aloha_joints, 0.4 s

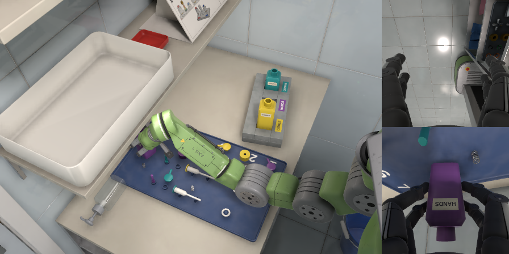R joints -3 36 20 65 136 107 71, 759 -203 907, 55 -14 -82, 25 97 0, 46, tips 18 -31 146, 18 31 146, -18 31 146, -18 -31 146. L joints 23 -17 84 43 56 -143 123, 468 360 809, 0 0 -100, 0 -100 0, 126, tips 18 74 147, 18 -74 147, -18 -74 147, -18 74 147. Torso joints 595. Base. Camera 189 321 1873, 37 -52 -77, -86 -51 -7
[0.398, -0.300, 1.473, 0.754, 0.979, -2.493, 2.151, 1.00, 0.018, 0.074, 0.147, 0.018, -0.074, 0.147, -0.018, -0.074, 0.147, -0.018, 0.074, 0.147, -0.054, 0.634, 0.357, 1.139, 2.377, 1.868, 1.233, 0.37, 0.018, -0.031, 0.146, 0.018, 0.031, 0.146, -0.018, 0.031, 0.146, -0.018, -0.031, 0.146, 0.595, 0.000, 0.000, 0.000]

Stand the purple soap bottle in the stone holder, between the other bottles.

[0.398, -0.301, 1.475, 0.755, 0.979, -2.494, 2.152, 1.00, 0.018, 0.074, 0.147, 0.018, -0.074, 0.147, -0.018, -0.074, 0.147, -0.018, 0.074, 0.147, 0.024, 0.548, 0.442, 1.248, 2.406, 1.944, 1.090, 0.25, 0.018, -0.022, 0.144, 0.018, 0.018, 0.143, -0.018, 0.017, 0.143, -0.018, -0.017, 0.143, 0.595, 0.000, 0.000, 0.000]
